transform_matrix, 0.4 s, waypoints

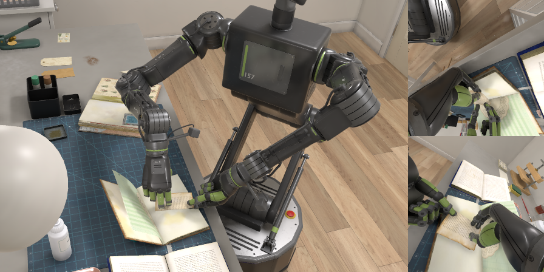R 545 -88 54, -10 3 -100, 85 52 -7, 15, tips 15 32 125, 23 62 125, 6 62 125, -10 40 66, -21 39 60. L 514 -17 42, 65 -72 -25, 41 6 91, 0, tips 12 -43 124, 19 -53 126, 6 -45 63, -10 -43 56, -22 -42 51. Camera 1280 329 1024, -69 -30 -65, -46 89 8
right matrix: -0.513 0.853 -0.096 0.545 0.855 0.518 0.026 -0.088 0.072 -0.069 -0.995 0.054; gripper: 0.015; thumb: 0.015 0.032 0.125; index: 0.023 0.062 0.125; middle: 0.006 0.062 0.125; ring: -0.010 0.040 0.066; little: -0.021 0.039 0.060
left matrix: 0.642 0.409 0.648 0.514 0.690 0.058 -0.721 -0.017 -0.333 0.911 -0.246 0.042; gripper: 0.000; thumb: 0.012 -0.043 0.124; index: 0.019 -0.053 0.126; middle: 0.006 -0.045 0.063; ring: -0.010 -0.043 0.056; little: -0.022 -0.042 0.051

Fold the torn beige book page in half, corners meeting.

right matrix: -0.512 0.854 -0.093 0.545 0.856 0.516 0.026 -0.088 0.071 -0.066 -0.995 0.034; thumb: 0.015 0.031 0.124; index: 0.024 0.062 0.125
left matrix: 0.642 0.410 0.648 0.515 0.691 0.057 -0.721 -0.017 -0.333 0.910 -0.246 0.038; thumb: 0.017 -0.060 0.117; index: 0.020 -0.034 0.118; middle: 0.007 -0.044 0.063; little: -0.021 -0.042 0.051
